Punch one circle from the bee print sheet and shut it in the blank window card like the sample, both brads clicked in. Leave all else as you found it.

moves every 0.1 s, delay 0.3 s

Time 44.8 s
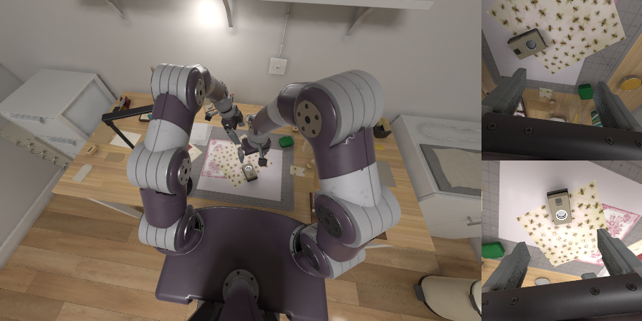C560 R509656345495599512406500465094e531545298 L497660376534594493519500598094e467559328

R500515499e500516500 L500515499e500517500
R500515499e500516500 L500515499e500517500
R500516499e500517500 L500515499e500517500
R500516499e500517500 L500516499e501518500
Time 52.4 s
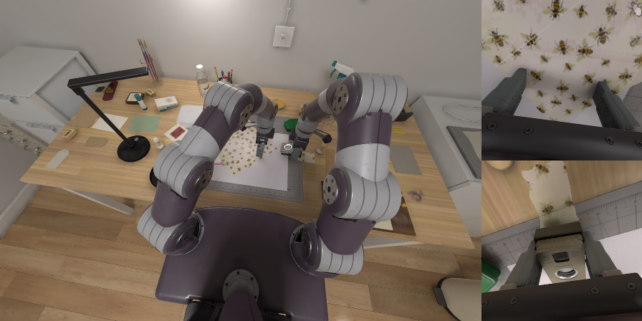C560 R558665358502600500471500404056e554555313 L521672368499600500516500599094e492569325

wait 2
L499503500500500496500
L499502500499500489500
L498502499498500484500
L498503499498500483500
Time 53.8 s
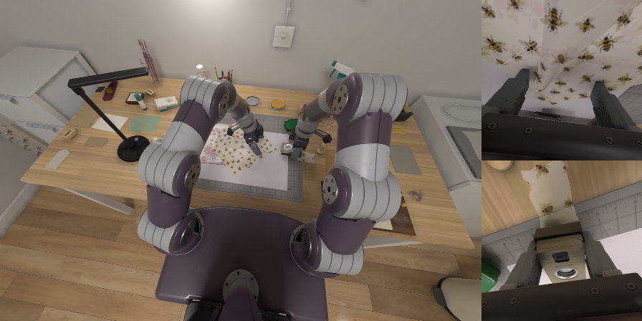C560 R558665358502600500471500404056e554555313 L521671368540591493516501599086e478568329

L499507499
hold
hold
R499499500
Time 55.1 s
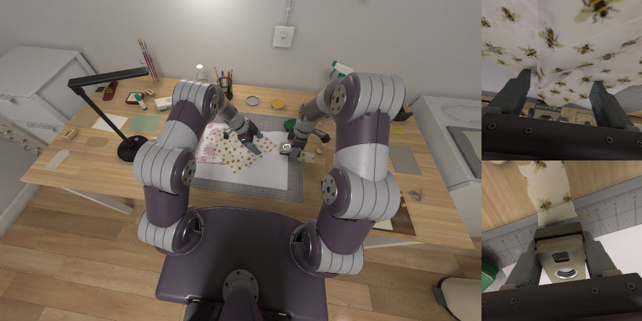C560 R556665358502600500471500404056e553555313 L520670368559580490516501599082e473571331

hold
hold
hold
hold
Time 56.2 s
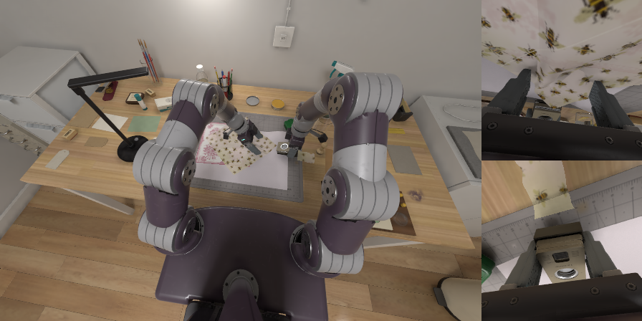C560 R553665358501600500471500404056e551555313 L520670368559580490516501599082e472571331

R495499501
R495500501
R496501501
R496502501
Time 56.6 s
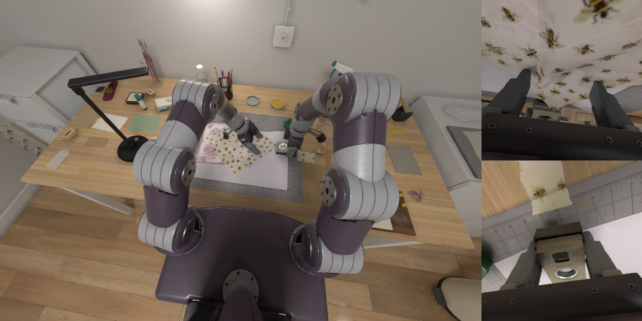C560 R552665359501600500471500404056e550555313 L520670368559580490516501599082e472571331

R496502501
hold
R499500500
hold
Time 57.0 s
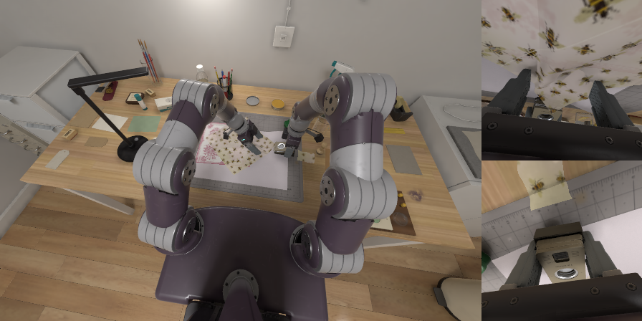C560 R550665359501600500471500404056e549555314 L520670368559580490516501599082e472571331

hold
R503498499
R506498498
R507498497
R507498497
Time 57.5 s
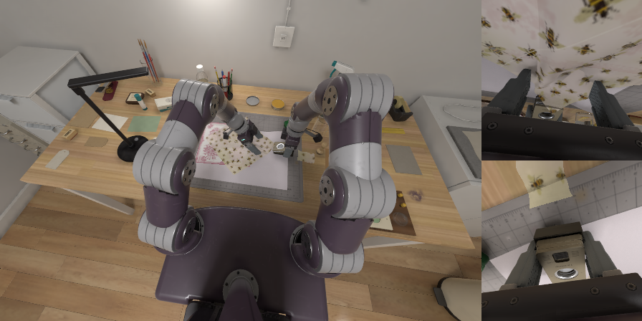C560 R550666359501600500471500404056e549556314 L520670368559580490516501599082e472571331

R507497498
R506497498
R504498499
hold
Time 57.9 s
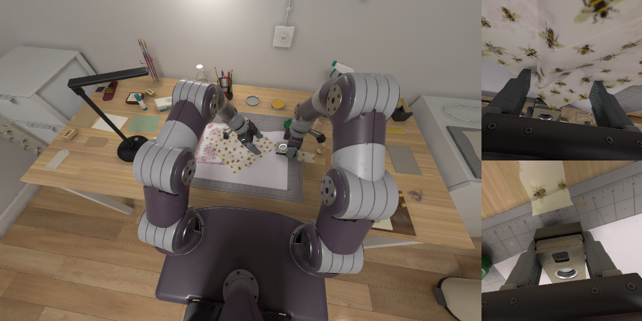C560 R552665359501600500471500404056e551555314 L520670368559580490516501599082e472571331

hold
hold
R498499500
R496498500
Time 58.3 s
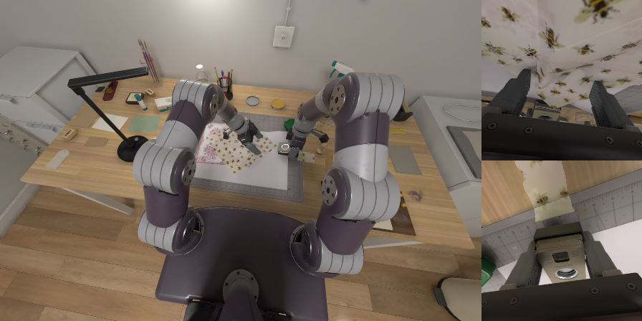C560 R555665358501600500471500404056e552555313 L520670368559580490516501599082e472571331

R496498500
R496498500 L499505499
R496498500
R496498500
R497499500
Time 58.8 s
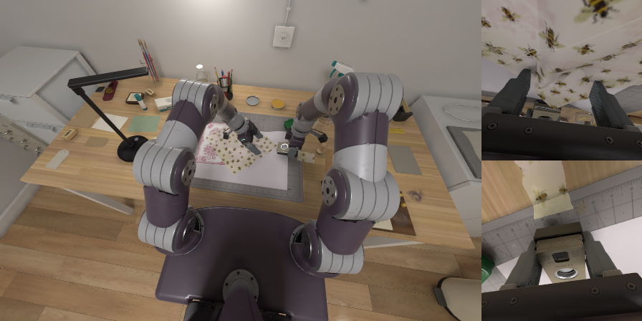C560 R553665358501600500471500404056e551555313 L520670368559580490516501599082e472571331

R498499501
hold
R499499500
hold
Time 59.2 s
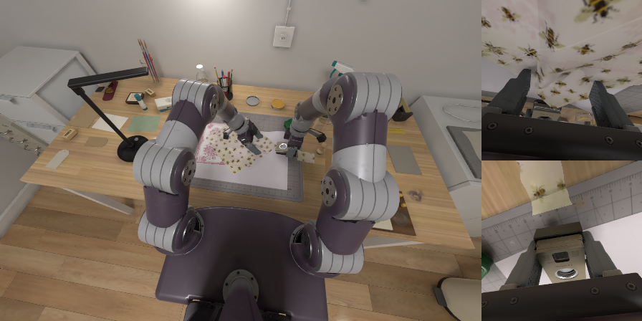C560 R552664358501600500471500404056e551554313 L520670368559580490516501599082e473571331

hold
R497500500
R495501501
R495502501
R496503501 L499505499501500500512
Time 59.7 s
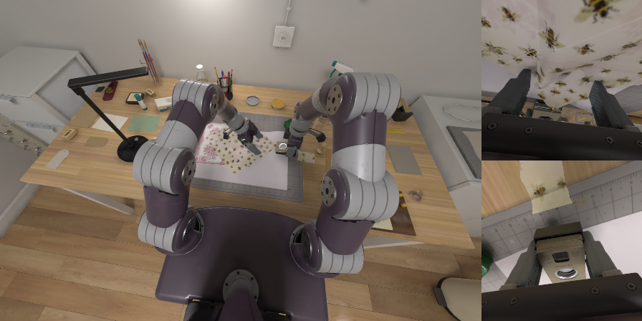C560 R552664359501600500471500404056e550554313 L520670368559580490516501599082e473571331

R497502501
L499505499
hold
L499504499
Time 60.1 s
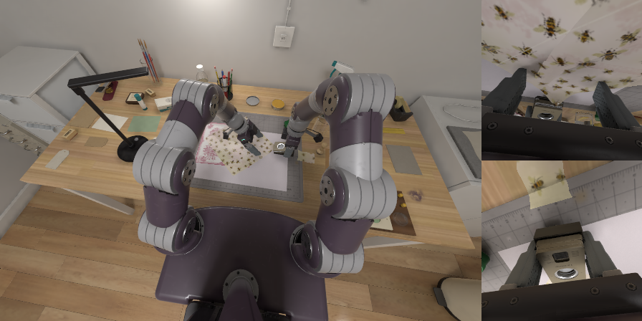C560 R550666359501600500471500404056e549555314 L520670368560580490516501599094e472571331

R499500499500501499500 L497499499
R498501500500501498500 L493493500
R498502500499500498500 L481492502502500501500
R498501499499499498500 L468495504
L469502504501500501500
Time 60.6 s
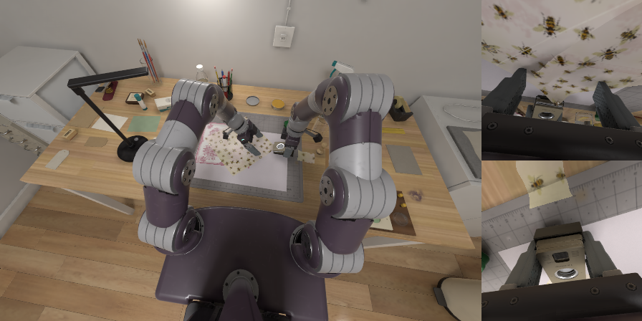C560 R550666359501600500471500404056e549556314 L520670368559580490516501599094e472571331

L477507503
L488507502
L496505500
L499504499501500501500
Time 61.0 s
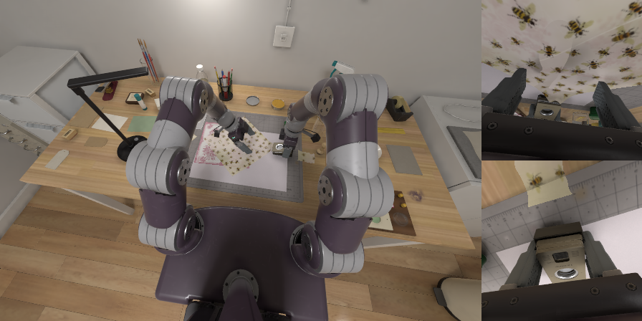C560 R549667359504600498471500404056e548556315 L510668369559580491515499599094e466569330

R500500500
hold
hold
R495499499500506499500
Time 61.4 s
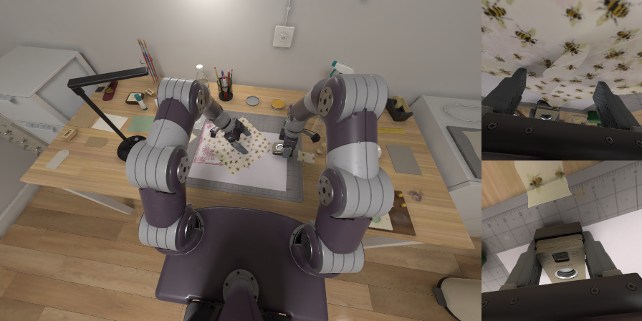C560 R549667359504600499471500404056e548557315 L506670370558581491515500599094e464570332

R491498498500512499500
R489498497500514500500
R489499497500514501500
R489499497500514500500
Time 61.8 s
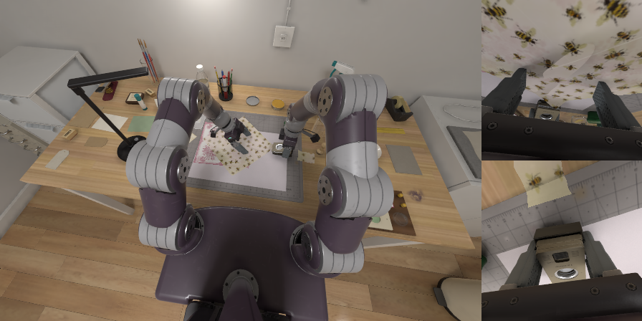C560 R548667359505600498467500406056e547557315 L506670370558581491515500599094e464570332

R490499497500513500500
R494499498500508500500
hold
hold
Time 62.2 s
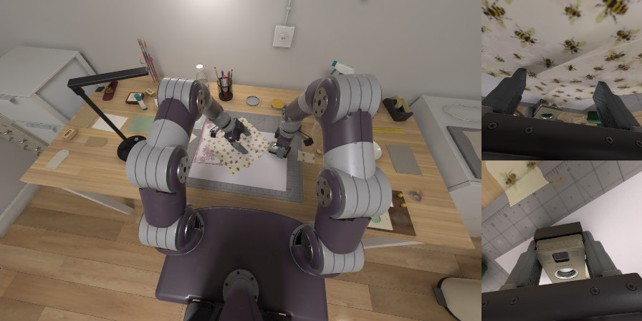C560 R544667358505600497448500415056e545557315 L506670370558581491515500599094e465570332

hold
hold
R496499500501504500500
R493499500501508500500
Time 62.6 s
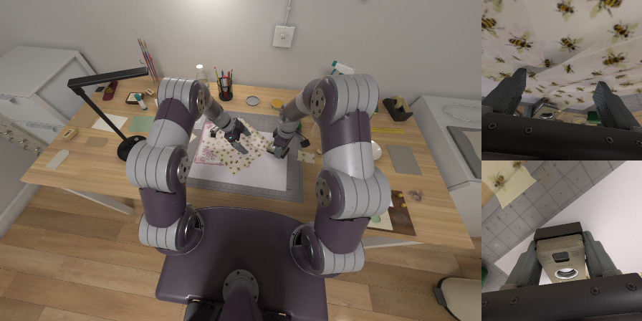C560 R542667358505600497442500419056e544557315 L506670370558581491515500599094e465570332

R493499499500509501500
R493499499500508501500
R495499500500505500500
hold
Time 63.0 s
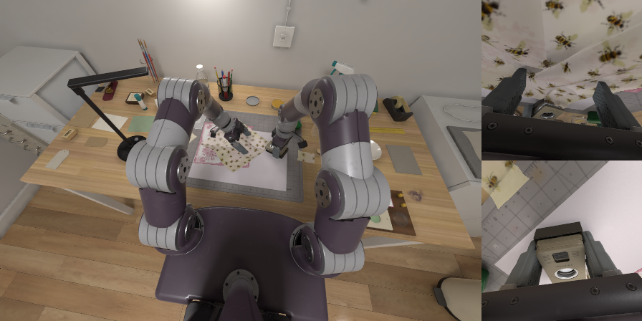C560 R540667358504600497436501424056e543557315 L506670370558581491515500599094e465570332

hold
hold
R500499499
hold
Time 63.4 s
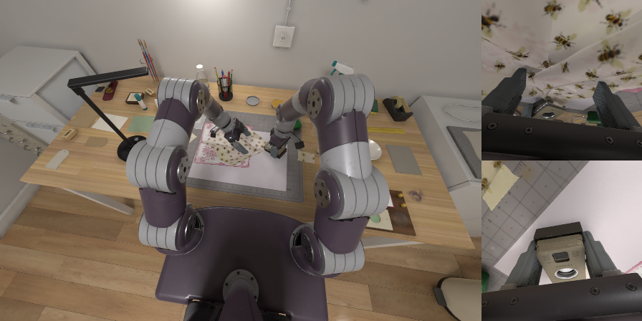C560 R539667358504600497431500428056e543557315 L506670370558581491515500599094e465570332

R500499499
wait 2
R506499500500493500500
R512499501500485500500
R514499501500482500500
R513499501500483500500
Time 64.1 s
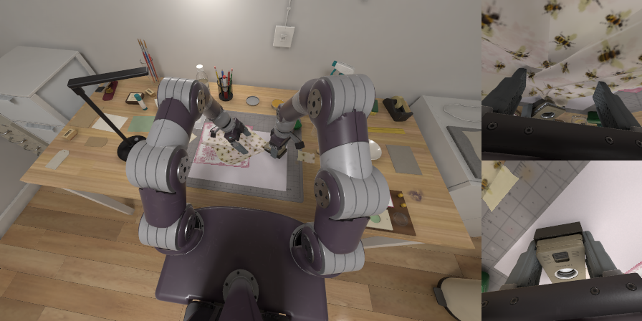C560 R539667358504600497431500428056e543557315 L506670370558581491515500599094e465570332

R515500500501484500500
R516500500501486501500
R518498500501488501500
R518497501501489501500
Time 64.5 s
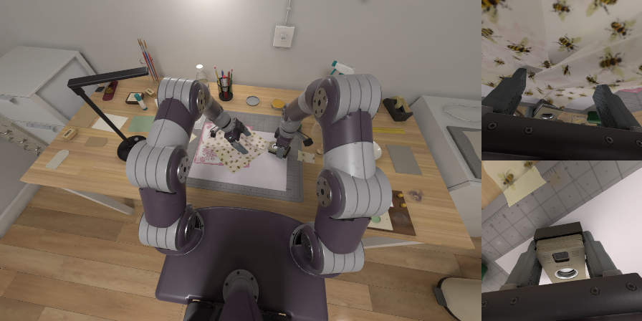C560 R545667358504600497451500413056e546557315 L506670370558581491515500599094e465570332

R516495501500492501500
R514494501500496501500
R509495500
hold
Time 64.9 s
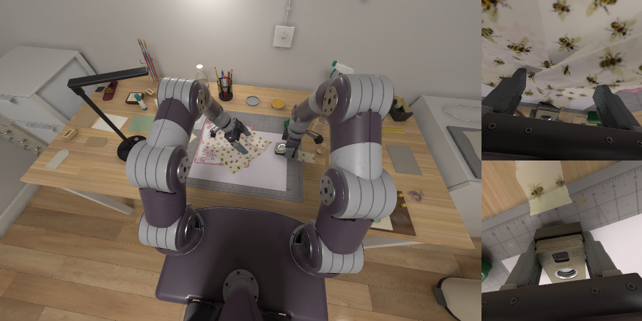C560 R552667359503600500469500405056e550556314 L506670370558581491515500599094e465570332

hold
hold
hold
L500497499
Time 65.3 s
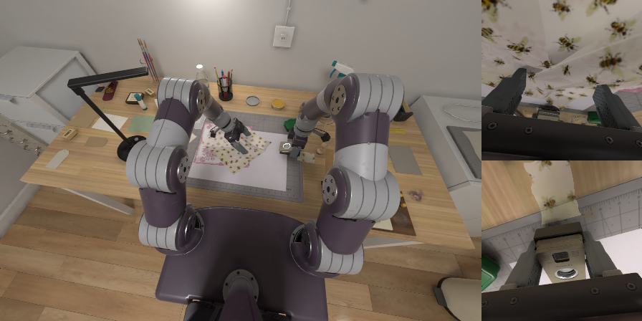C560 R556665359502600500473500404056e553555314 L506670370558581491515500599094e465570332

L498489500502501502500
L493481505503501507500
L486479508503501512500
R500499499 L480478511503502517500
L479480513503502518500
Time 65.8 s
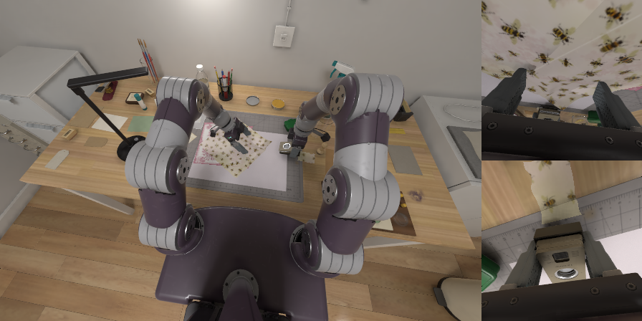C560 R556665359502600499473500404056e553555313 L506668370557582491516500599094e465568330

L486487509502501512500
L495495503
hold
hold
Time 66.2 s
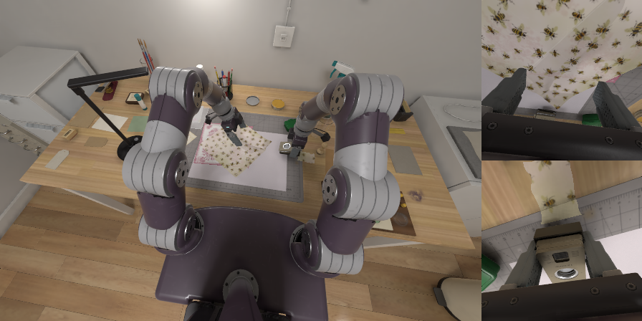C560 R556665359502600500472500404056e553555313 L498659375538592494519499598094e466561327

R498499503500499500500 L516507494500495493500
R497500506500498499500 L533514488499490485500
R496500508 L538516487499488482500
R496500508500499499500 L534515488499489483500
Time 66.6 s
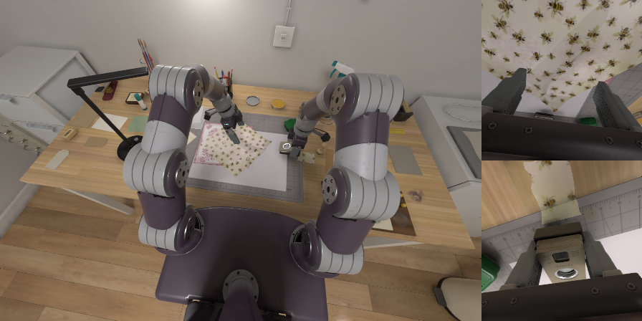C560 R556665359502600500472500404056e553555313 L497658376534594494519499598094e466560326

R497500508500499498500 L523516492499492488500
R497500507 L512515496500495493500
R498499504500499499500 L505512498
R499499500 L501506498
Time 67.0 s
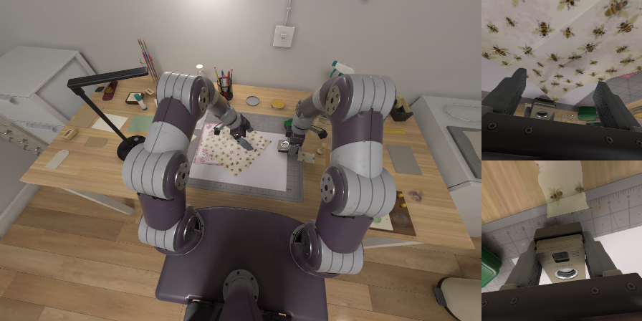C560 R555666363503600499475500403056e552557315 L512665371555584499503499600094e468564327

L500503499
L500503499500500500500
hold
hold
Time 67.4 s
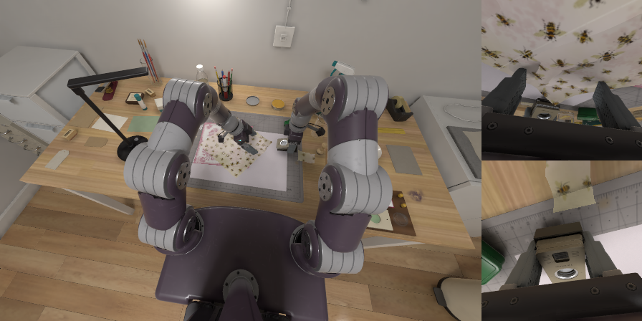C560 R554666365505600499476500403056e551559317 L515670370560580502498499600094e469568328

R497498500500499499500
R495497501500499498500
R495497501499499497500
R495497501499499497500
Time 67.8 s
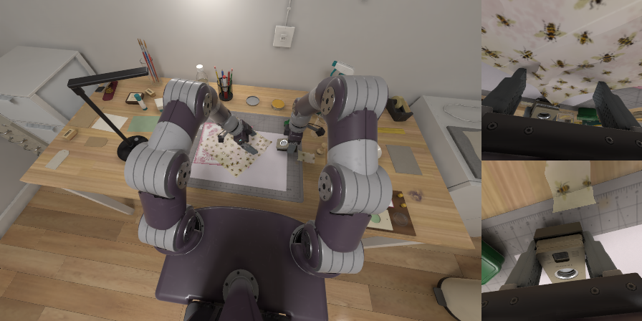C560 R554666365505600499476500403056e551559317 L515670370560580501498500600094e469569328

R494497501500498497500
R495498500500498497500
R497498500
hold
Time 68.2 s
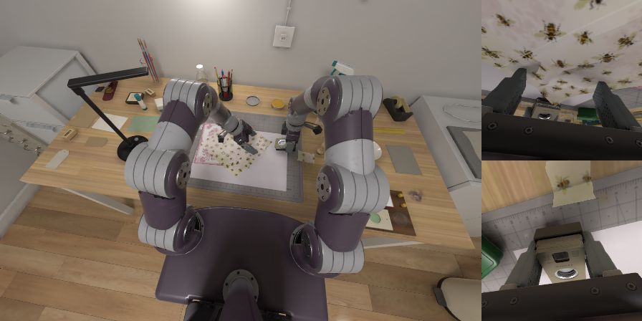C560 R552666365509600498477500403056e548559317 L515670370560580501498500600094e469569328

R500499499
hold
hold
hold
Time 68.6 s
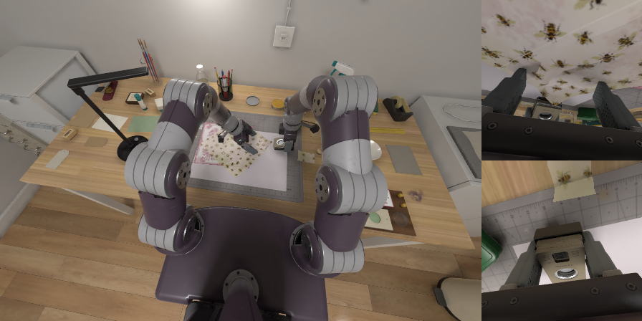C560 R551665366512599498479500402056e547559317 L515670370560580501498500600094e469569328

R499499499
R498499498
R497498498
R496498499
R496498500
R496498499
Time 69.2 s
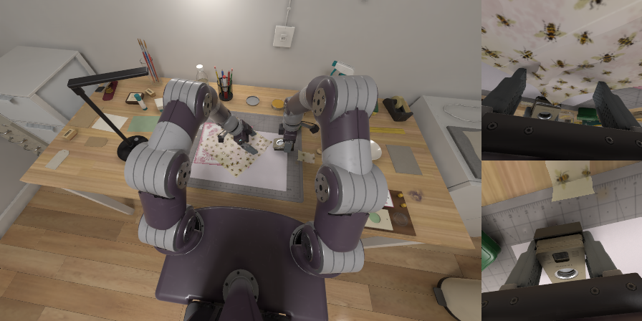C560 R550665365512599498479500402056e546559317 L515670370560580501498500600094e469569328

R496498499
R496499500
R495501501
R495502501
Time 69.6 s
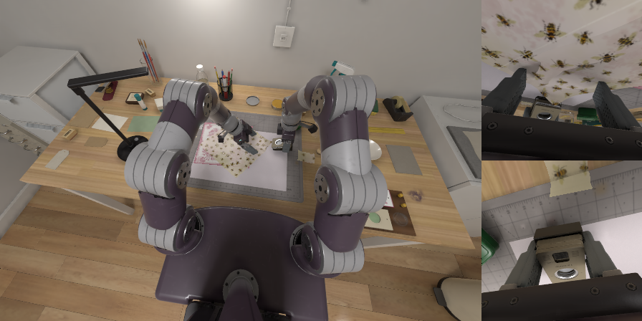C560 R549665365512599498479500402056e546559317 L515670370560580501498500600094e469569328

R496502500
R496501500
R495500501
R494500501
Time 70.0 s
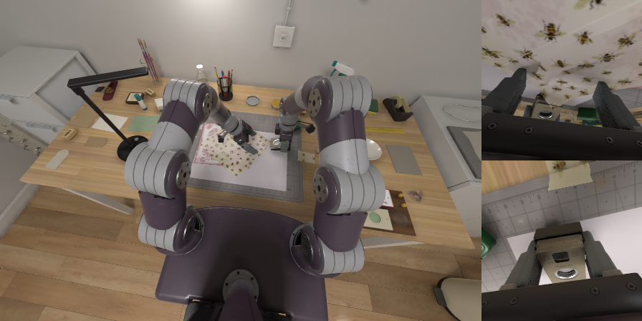C560 R547666366512599498479500402056e544559318 L515670370560580501498500600094e469569328

R495499501
R497499500
hold
hold
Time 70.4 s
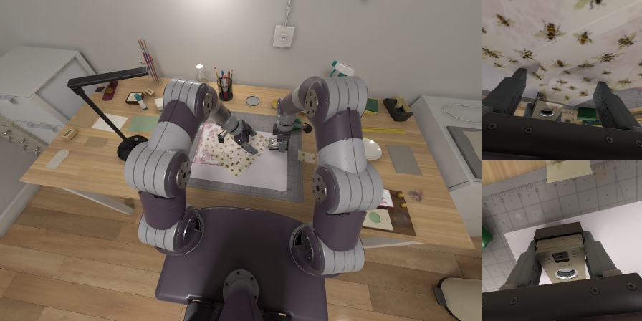C560 R544666366512599498479500402056e543560318 L515670370560580501498500600094e469569328

hold
R504497499
R508497498
R509497498
R509497498499500500500
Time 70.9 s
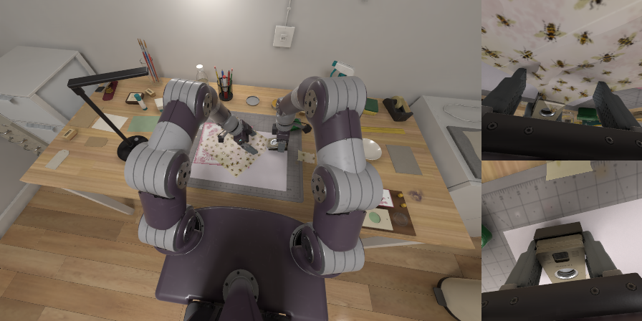C560 R544666366512599498479500402056e543560318 L515670370560580501498500600094e469569328

R509497498
R508497498
R505498498
hold
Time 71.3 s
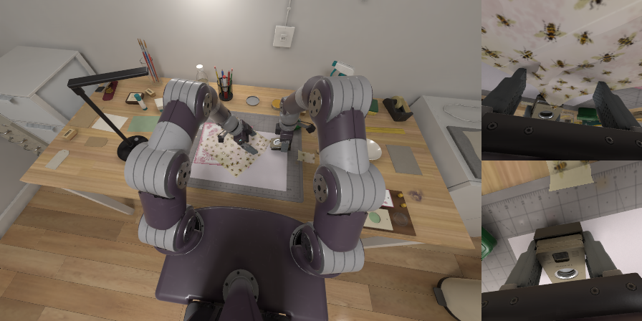C560 R547665366512599498479500402056e545559318 L515670370560580501498500600094e469569328

hold
hold
hold
hold
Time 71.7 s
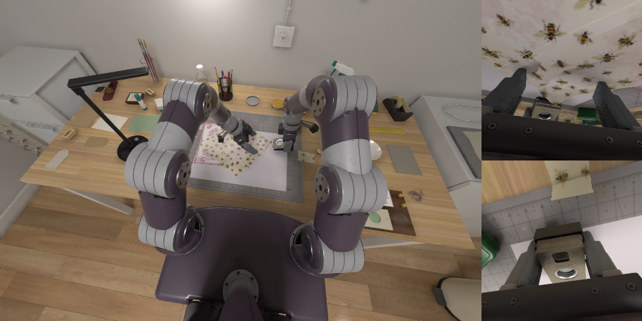C560 R550665365512599497479500402056e546559317 L515670370560580501498500600094e469569328

R498498500
R497498500
R497498499
R497498499
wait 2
